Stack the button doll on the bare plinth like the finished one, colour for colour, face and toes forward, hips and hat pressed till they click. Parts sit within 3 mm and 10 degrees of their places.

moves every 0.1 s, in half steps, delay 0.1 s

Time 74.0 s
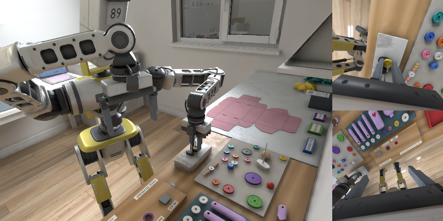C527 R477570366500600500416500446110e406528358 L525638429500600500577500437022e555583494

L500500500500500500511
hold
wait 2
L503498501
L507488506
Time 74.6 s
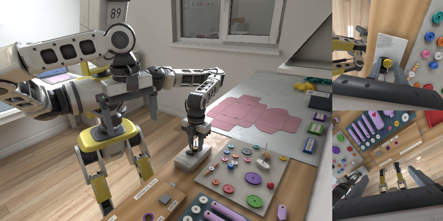C527 R477570366500600500416500446110e406528358 L525638429500600500577500437033e555583494

L516478513
L538486530
L562504546500500500505
L577516553
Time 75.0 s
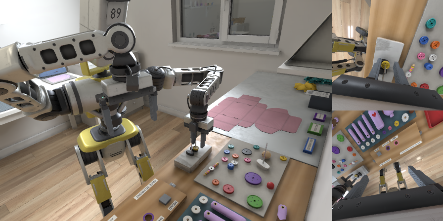C527 R477570366500600500416500446110e406528358 L529635432500600500577500437033e553580500

L584520548
L588522538
L590522526
L587518508
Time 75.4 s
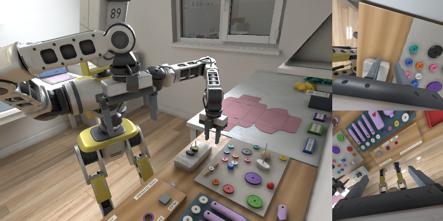C527 R477570366500600500416500446110e406528358 L546639442500600500577500437038e547573513

L580514489
L558508479
L537502479
L516500487
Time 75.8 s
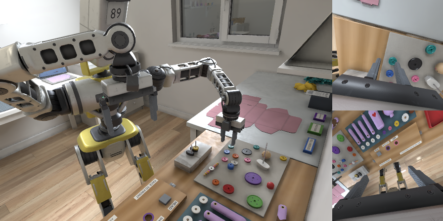C527 R477570366500600500416500446110e406528358 L563642441499600500577501437038e549575511

L505500496
hold
hold
L500510500
L499522503
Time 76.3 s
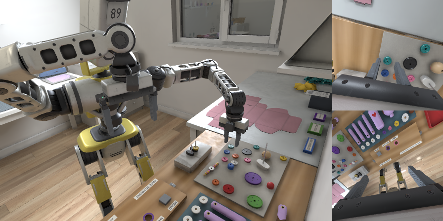C527 R477570366500600500416500446110e406528358 L565642440500600500577500437038e550576509

L498522501
L500514500
hold
L500502500
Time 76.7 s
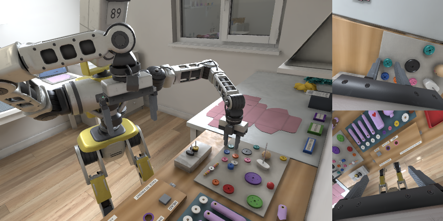C527 R477570366500600500416500446110e406528358 L565646440500600500577500437038e550576509

L500500500500500500462
hold
hold
hold
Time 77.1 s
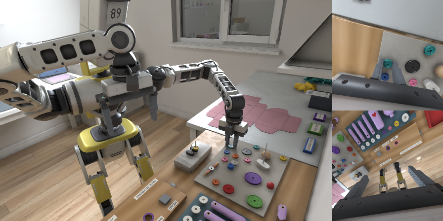C527 R477570366500600500416500446110e406528358 L565646440500600500577500437024e550576509

L500498500
L492482497
L482462492
L457448483
L431442474
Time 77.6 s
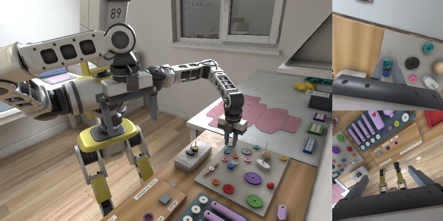C527 R477570366500600500416500446110e406528358 L562641439500600500578500437024e550576509

L415444470
L409448467
L406454465e521508451
L403462463
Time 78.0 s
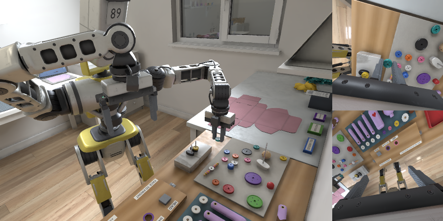C527 R477570366500600500416500446110e406528358 L544629432500600500577500437024e553577502

L403472463
L409484466
L429496475
L453506484
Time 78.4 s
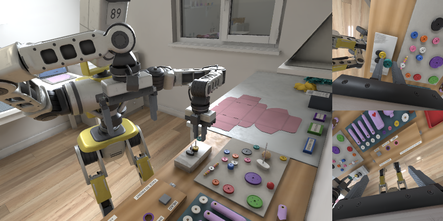C527 R477570366500600500416500446110e406528358 L524623424500600500577500436024e557581486

L477506492
hold
hold
hold
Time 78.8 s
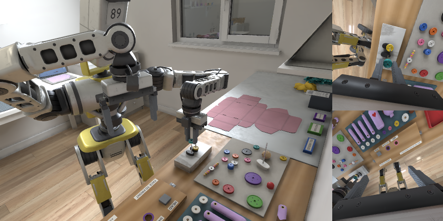C527 R477570366500600500416500446110e406528358 L520624423500600500577500437024e557582483

L500510500
L500520500
L500524500
L500526500
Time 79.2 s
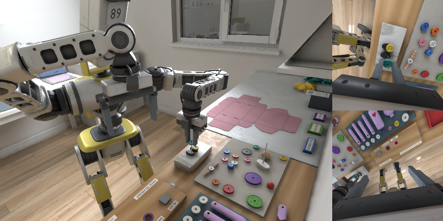C527 R477570366500600500416500446110e406528358 L520627423500600500577500437024e557582483

L500536500
L500546500
L502540499
L500526500
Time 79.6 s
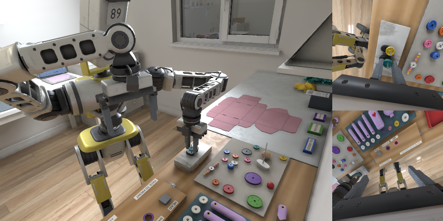C527 R477570366500600500416500446110e406528358 L520635423500600501577501437024e557585484

L500512500
L500504500
hold
hold
L500502500500500500510
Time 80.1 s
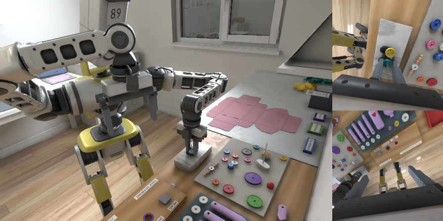C527 R477570366500600500416500446110e406528358 L520638423500600500577500437024e556586485

hold
L500500500
hold
L500488500
L500466500
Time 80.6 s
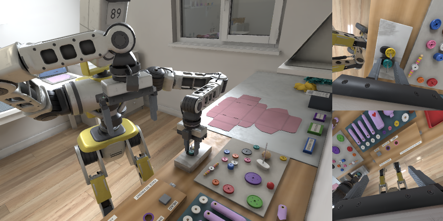C527 R477570366500600500416500446110e406528358 L520638423500600500577500437034e556586485

L507442501
L521420504503500497500
L547422509505500496500
L577444514505500496500
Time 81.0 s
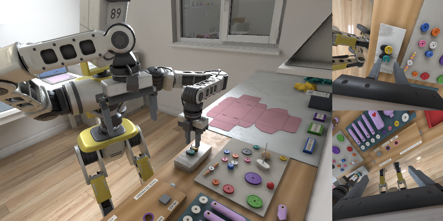C527 R477570366500600500416500446110e406528358 L523624423501600501577500436034e557581485

L598476519507500495504
L606504522507500495500
L608522521506500493500
L606534522508500493500
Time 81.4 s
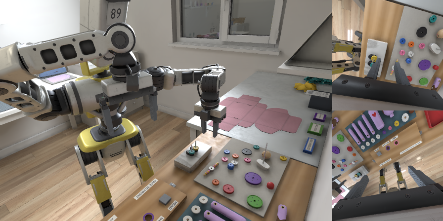C527 R477570366500600500416500446110e406528358 L544620428504600506577500437038e555578495

L603540521508500493500
L601546522508500493500
L601548520506500493500
L600548518506500493500e501502497
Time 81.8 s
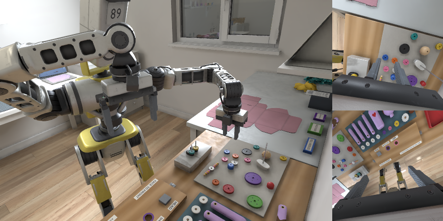C527 R477570366500600500416500446110e406528358 L563627432508599511577501437038e554579498

L598550519506500493500
L595546518504500494500
L580540515502500495500
L558528509503500497500
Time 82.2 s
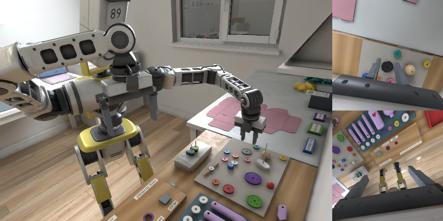C527 R477570366500600500416500446110e406528358 L587639437512598515578501437038e555581496

L534516504
L515506500
hold
hold
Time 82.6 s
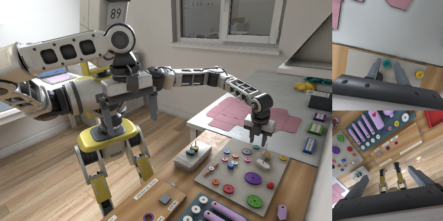C527 R477570366500600500416500446110e406528358 L593641438512598516578501437038e555582494

hold
L498512501
L497522499
L499522498
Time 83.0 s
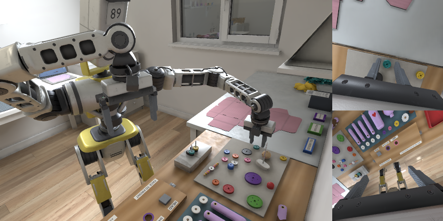C527 R477570366500600500416500446110e406528358 L593643438513598516578500437038e555582494

L500514500
L500508500
hold
hold
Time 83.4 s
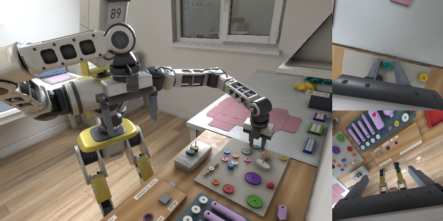C527 R477570366500600500416500446110e406528358 L593646438513598516578500437038e555583494

L500500500499500498462
hold
hold
hold
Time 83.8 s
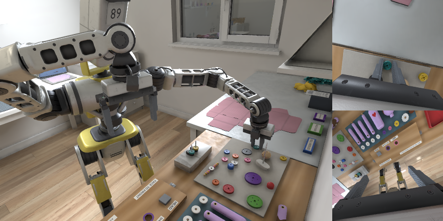C527 R477570366500600500416500446110e406528358 L593646438513598516578500437023e555583494

L498496501
L493484499
L481468497
L455462495
L428460492
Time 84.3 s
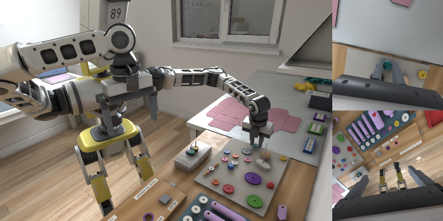C527 R477570366500600500416500446110e406528358 L590641438514598516578499437023e555581496

L410464491
L405466489501500502500
L403468489
L401470490
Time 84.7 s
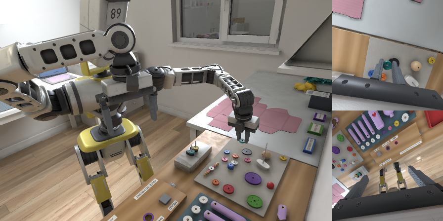C527 R477570366500600500416500446110e406528358 L571633435514598516577499437023e554579498

L400474488
L400476488
L400478488e509500468
L400478488
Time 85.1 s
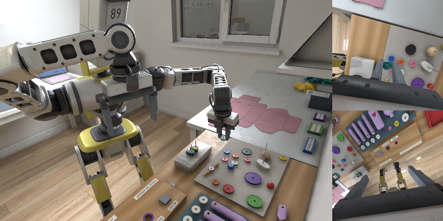C527 R477570366500600500416500446110e406528358 L552628433514598516577499437023e555580496

L405482489
L412488490
L432492493e505502455
L455496495e504492466
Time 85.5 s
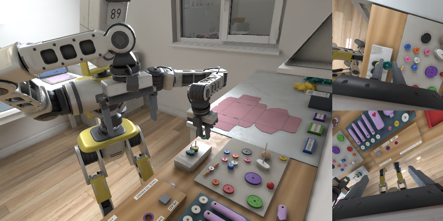C527 R477570366500600500416500446110e406528358 L530624431514598516577499437023e557581483

L477500496e501492482
Le500498494
hold
hold
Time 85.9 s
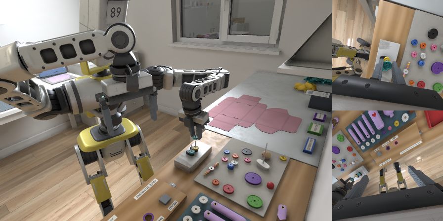C527 R477570366500600500416500446110e406528358 L525624430513598516578500437023e557580481

L502510499
L500520500
L500522500
L500520500
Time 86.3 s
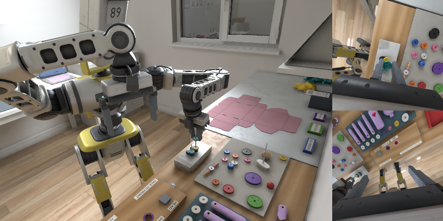C527 R477570366500600500416500446110e406528358 L526627430513598516578500437023e557581481

L500528500
L500538500
L500534500
L500522500
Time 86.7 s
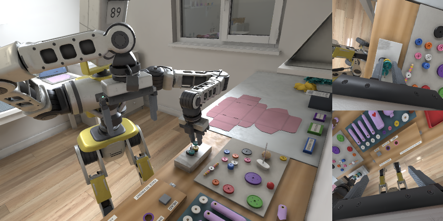C527 R477570366500600500416500446110e406528358 L526632430513598516578500437023e557583482

L500510500
hold
L500500500
hold
L500500500500500500510
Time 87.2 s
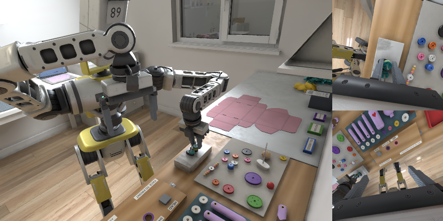C527 R477570366500600500416500446110e406528358 L526635430513598516578500437023e557584482

hold
hold
hold
L500496500
L500478500
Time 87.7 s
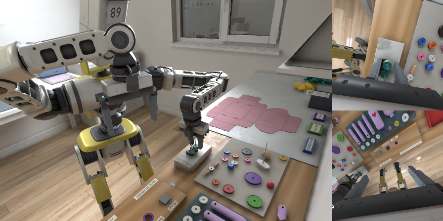C527 R477570366500600500416500446110e406528358 L526635430513598516578500437033e557584482

L502456499
L512432497499492503500
L526424496495482504500
L553460492493472505500
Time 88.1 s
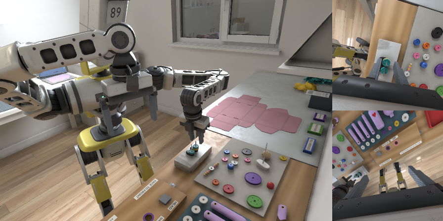C527 R477570366500600500416500446110e406528358 L527626430512598516579500439033e557581482

L575508487491466506505
L578538486490464506500
L573550488489464504500
L569554489490464502500
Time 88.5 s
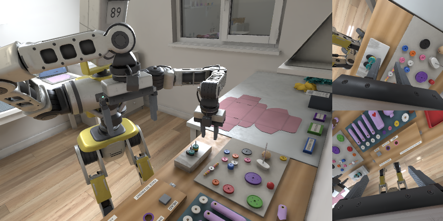C527 R477570366500600500416500446110e406528358 L540625427505599512591501459038e556579490

L568556488490464502500
L572556486487464501500
L573552488489468500500
L561536491491478499500
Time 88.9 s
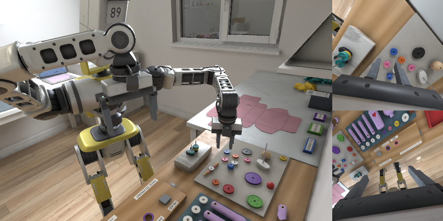C527 R477570366500600500416500446110e406528358 L555637425500600504599500485038e555580495

L542520492494486500500
L524506495
hold
L500500500
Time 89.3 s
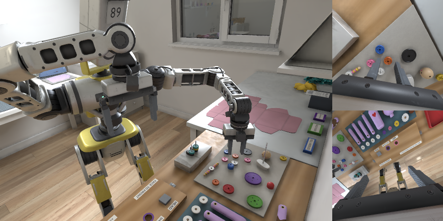C527 R477570366500600500416500446110e406528358 L565642423500600500600500497038e555582494

hold
hold
hold
L500512500
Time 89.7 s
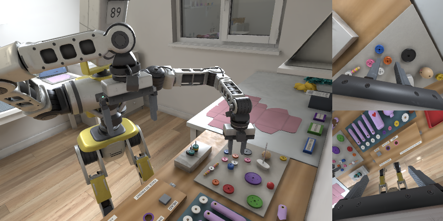C527 R477570366500600500416500446110e406528358 L565642423500600500600500497038e555582494

L500522500
L500520500
L500514500
hold
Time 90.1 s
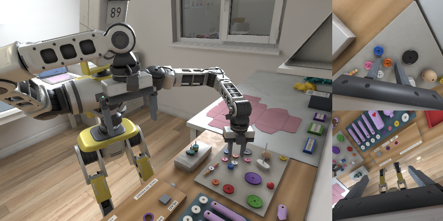C527 R477570366500600500416500446110e406528358 L566645423500600500600500497038e555582494

hold
L500500500500500500462
hold
hold
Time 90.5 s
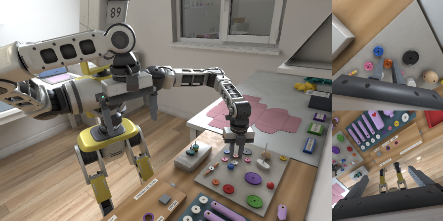C527 R477570366500600500416500446110e406528358 L566646423500600500600500497023e555583494

hold
L498498501
L494484500500502500500
L487466499500506500500
L465452499500514500500
L444446499500524500500
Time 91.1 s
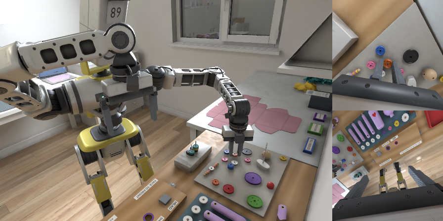C527 R477570366500600500416500446110e406528358 L564643423500600500600500495023e555582495

L429450501500530500500
L426456499500534500500
L428462499501534502500
L428464499501534502500e506490487
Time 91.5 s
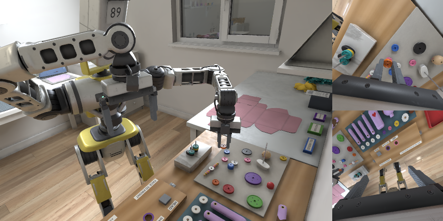C527 R477570366500600500416500446110e406528358 L548631423501600500596499471023e555580495

L425468500500534500500
L422472499500534500500
L420482500503532501500
L422490499501528502500
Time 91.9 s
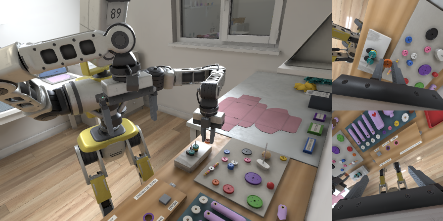C527 R477570366500600500416500446110e406528358 L534625423501600499587499450023e556579491

L437500499501518502500
L459506499500510500500
L480506499500506500500
L494502500
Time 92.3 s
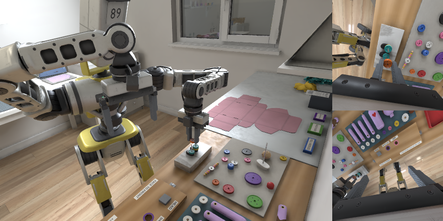C527 R477570366500600500416500446110e406528358 L520624423500600500578500437023e557580484

hold
hold
L502510499
L502520499
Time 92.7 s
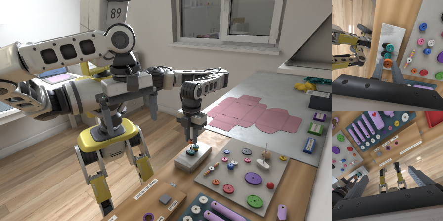C527 R477570366500600500416500446110e406528358 L520624423500600500577500437023e557580483

L500522500
L500520500
L500528500
L500538500
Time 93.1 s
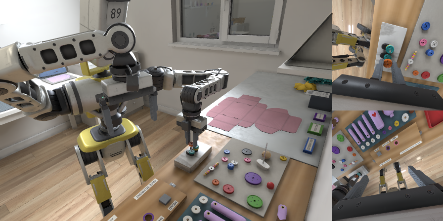C527 R477570366500600500416500446110e406528358 L520629423500600500577500437022e557582484

L500534500
L500522500
L500510500
hold
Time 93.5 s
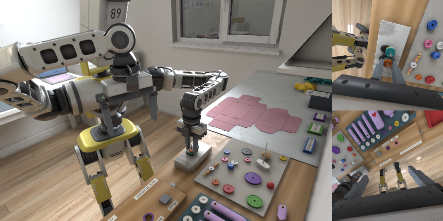C527 R477570366500600500416500446110e406528358 L520636423500600500577500437022e557584484

hold
L500500500500500500511
hold
hold
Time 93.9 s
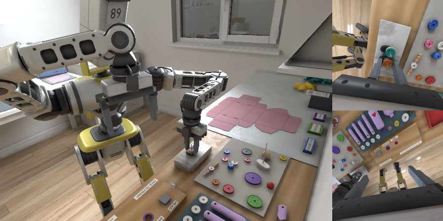C527 R477570366500600500416500446110e406528358 L520636423500600500577500437033e557584484

hold
L500490500
L500472500
L504448500500502500500
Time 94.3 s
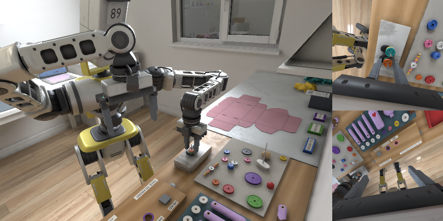C527 R477570366500600500416500446110e406528358 L520634423500600500577500437033e557584484

L512426497500508500500
L536434494500516500500
L570470491500522500500
L593508491500528500505
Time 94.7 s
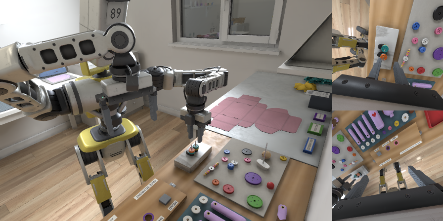C527 R477570366500600500416500446110e406528358 L525621422500600500572500430033e557580485

L597532489500532500500
L592544489502534499500
L591548489502534499500e499504507
L591550489499536498500e499504503
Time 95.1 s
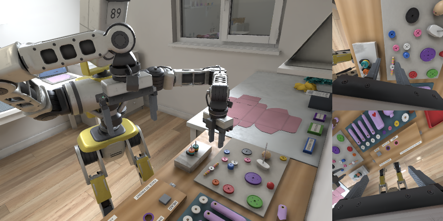C527 R477570366500600500416500446110e406528358 L548629419499600501551501414038e556580491

L592550489499534498500e500506496
L588550488499532498500
L585544487499528498500
L574532490500520500500
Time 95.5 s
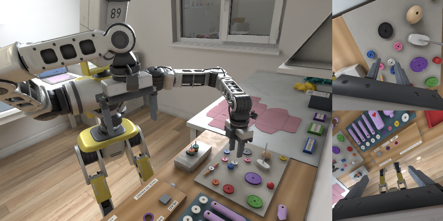C527 R477570366500600500416500446110e406528358 L565638417500600500531500405038e556581489

L553518494500514500500
L531508496499508498500
L512502497
hold
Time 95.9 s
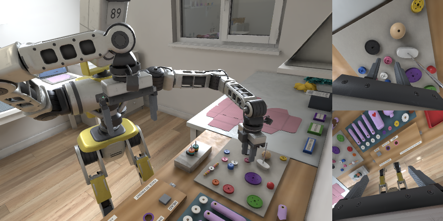C527 R477570366500600500416500446110e406528358 L575642416500600500523500403038e557583486

hold
L500500500
L500502500
L500512500
L500522500
